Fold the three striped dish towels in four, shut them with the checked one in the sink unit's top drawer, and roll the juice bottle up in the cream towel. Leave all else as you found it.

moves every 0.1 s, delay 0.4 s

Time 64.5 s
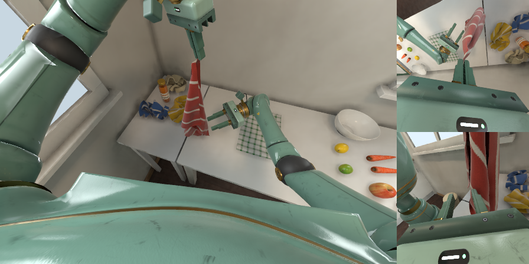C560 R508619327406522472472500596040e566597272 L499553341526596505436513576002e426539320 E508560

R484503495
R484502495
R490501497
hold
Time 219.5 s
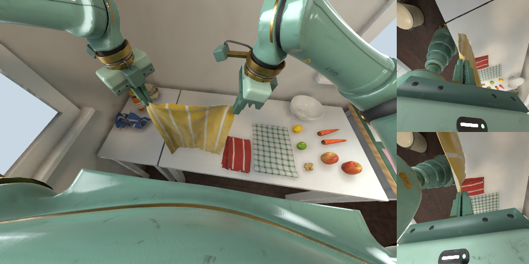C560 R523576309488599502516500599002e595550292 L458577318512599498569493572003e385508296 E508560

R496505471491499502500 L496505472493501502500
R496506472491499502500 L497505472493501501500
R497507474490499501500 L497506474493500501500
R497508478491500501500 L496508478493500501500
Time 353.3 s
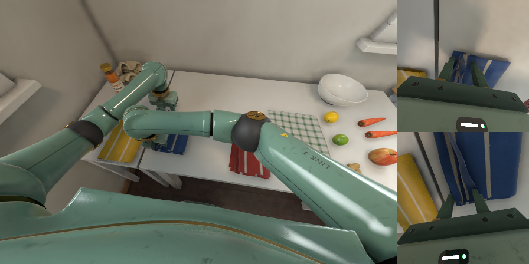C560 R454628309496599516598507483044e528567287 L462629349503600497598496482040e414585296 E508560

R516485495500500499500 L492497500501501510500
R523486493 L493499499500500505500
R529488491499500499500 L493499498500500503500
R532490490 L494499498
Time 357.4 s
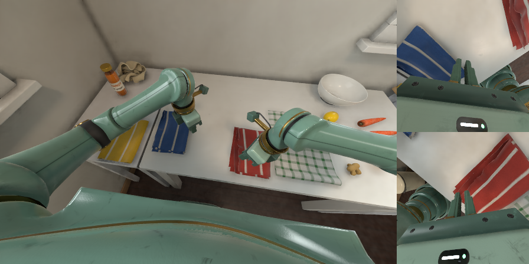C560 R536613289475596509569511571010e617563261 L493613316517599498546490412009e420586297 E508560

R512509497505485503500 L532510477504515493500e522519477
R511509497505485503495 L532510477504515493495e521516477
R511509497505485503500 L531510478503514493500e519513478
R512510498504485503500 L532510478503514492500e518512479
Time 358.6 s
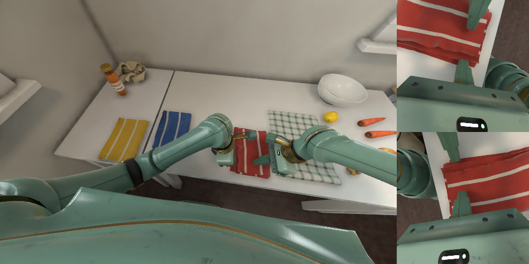C560 R550624287458591506515500599000e628560238 L530625291542591493486499401000e445605274 E508560

R499500499
hold
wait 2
R502507498 L501507498
R505514497 L503514497
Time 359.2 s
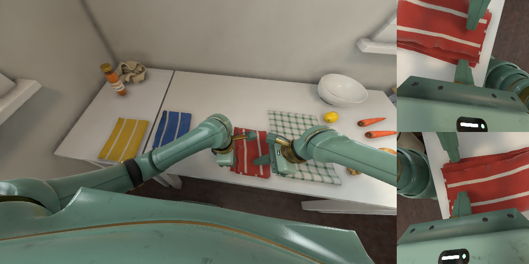C560 R550624287458591506515500599000e628560238 L531625291542590494485500401000e445605273 E508560

R505513497 L502513498
R502507498 L501507499
R500504500 L500505499
R499503500 L500504500
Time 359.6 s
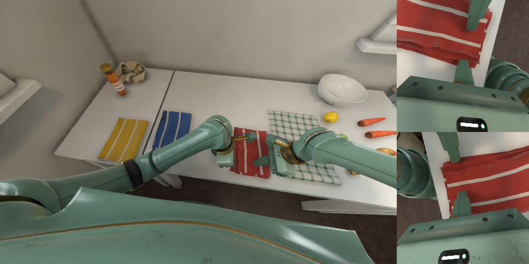C560 R550625286458591506515500599000e628561237 L531626290542590494485500401000e445605273 E508560

R497502500
R494501500
R492501501
R492500501
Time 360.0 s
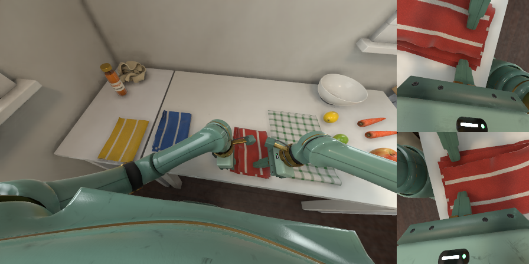C560 R552630286458591506515500599000e628562236 L532630290542590493485500401000e445606271 E508560

R492500501
R492501501
R492501501
R493500501
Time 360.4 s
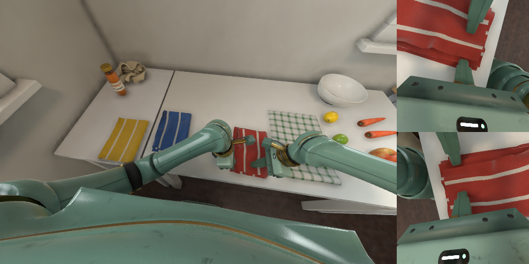C560 R549630286458590506515500599000e627563238 L532630290542590493485500401000e445606271 E508560

hold
hold
hold
hold
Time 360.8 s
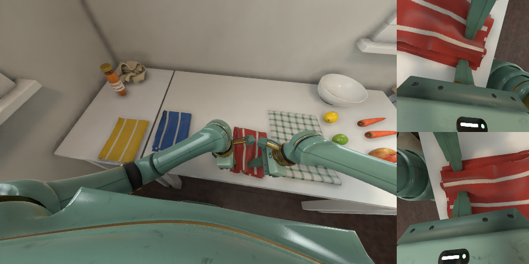C560 R546630287458591506515500599000e626565240 L532630290542590494485500401000e445606271 E508560

hold
R504501499
R508501499
R510500499
R510500498
R510501498
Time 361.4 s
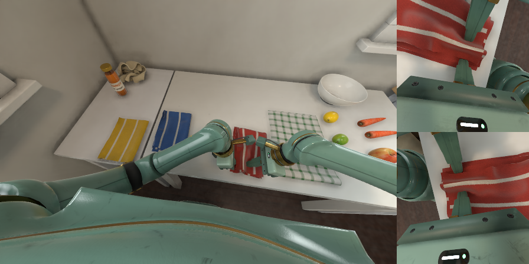C560 R546630287458590506515500599000e625566241 L532630290542590493485500401000e445606271 E508560

R510500498 L499500500500499501510
R510494499 L498495500498495502507
R509488499 L498489500497492503500
R509485499 L498486500496490504506
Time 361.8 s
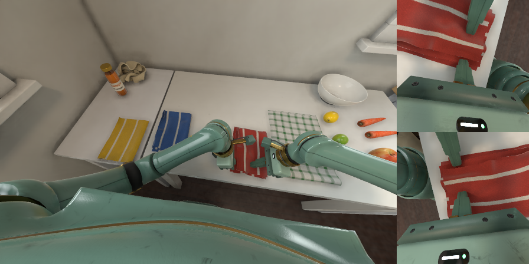C560 R549630286458590507515500599000e627563238 L532630290543590493485500401000e445606271 E508560

R508485498 L498487500496489504508
R509488497499501500500 L500491500496486504500e511499499
R510490497498503499500 L502495500496483504500
R510491497498504499500 L503499500496482505500
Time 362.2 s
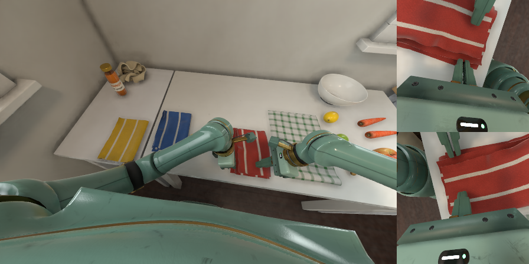C560 R553627286458591507515500599000e629560235 L531628290541591494492497400004e446606271 E508560

R511491497498505499500 L503499499496482505504
R511492496498505500500 L503498499497482504500
R511492496498504499500 L503498499497482504500
R510492496498504499500 L502499500496482504500
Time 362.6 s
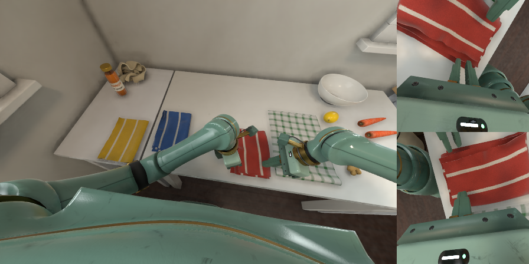C560 R557622285459591506517501599000e631555232 L531624290536593496513491401012e450605271 E508560

R510492496498504499500 L502499500496482504504
R511491496498504499500 L503498499497482504500e509497502
R511491496498504499500 L503498499497482504500e505493513
R511492497498504499500 L502499499496482504500e501490521
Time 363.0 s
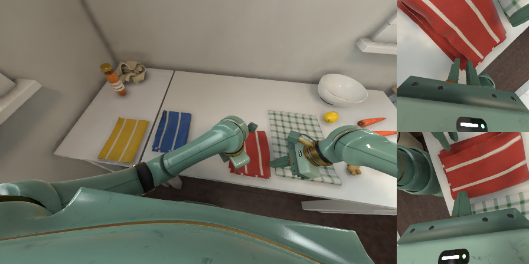C560 R562619283460592506524504597000e632550228 L532624290530595500540488409016e455605270 E508560

R510492497498504499500 L502499499496482504504e503490518
R510492496498505499500 L502498499496482504500e504489517
R511491496498505500500 L502498499496482504500e503486521
R511491496498504500500 L502498499496482504500e502483525
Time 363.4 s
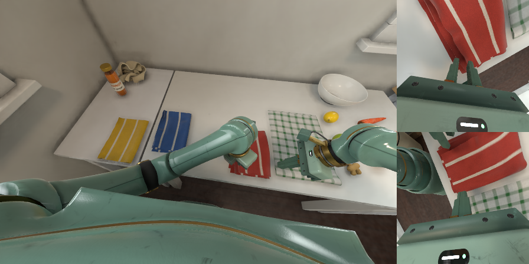C560 R567615281462592506531506595000e633546225 L534623290524597503566486426020e458603271 E508560

R511492496498504499500 L502498499496482504504e504485519
R510492496498504499500 L502498499496482504500e506487514
R510491496498504499500 L502498498496482504500e505485516
R511491497498504499500 L502498499496482504500
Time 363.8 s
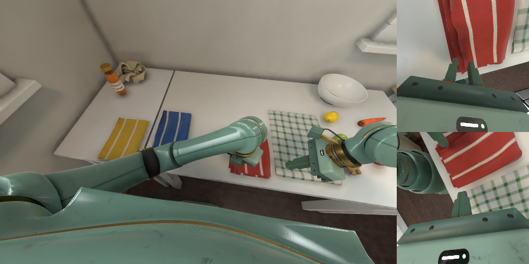C560 R572611280463593506537509592000e634542221 L535623289517599503584487448024e460598280 E508560

R510492497498504499500 L502498499497483504500
R506495497 L502499499498489502500
L500499499499496501503
R500500500
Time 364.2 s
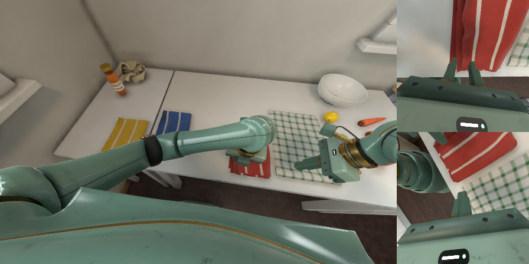C560 R577607278465594505543511590000e634538217 L536622289510599501596491473028e462592287 E508560

hold
L500500500
hold
hold
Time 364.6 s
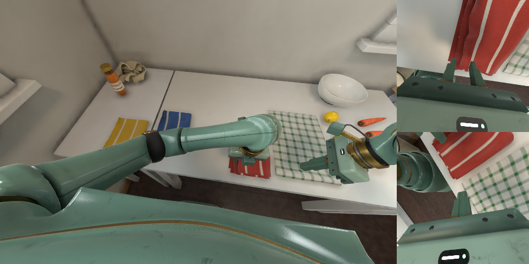C560 R579606277466594505545512588000e634535215 L536622289507600500599493486031e464589289 E508560

hold
L502505497500501501500
L505511495501501503500
L506514494501500505500
L505513494501500505500
L503510496
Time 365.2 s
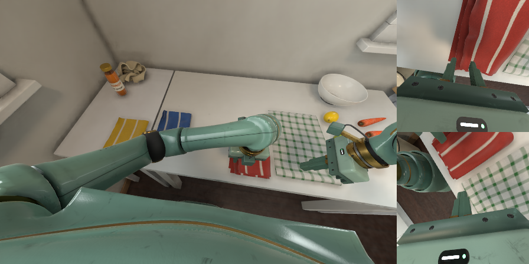C560 R579606278466594505545512588000e634536215 L536622289507600499599493486031e464589289 E508560

L501506498500500502500
L500505498500500502500
L501505498501500502493
L502503498
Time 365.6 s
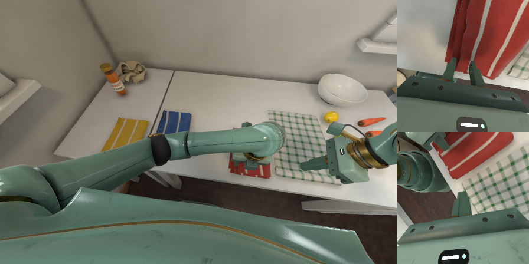C560 R579606278466594505545512588000e634536215 L538627287500600500599500485031e468589287 E508560

L503501499500500501490
L504500500500500501492
L505499500500500501490
L504500499500500501500
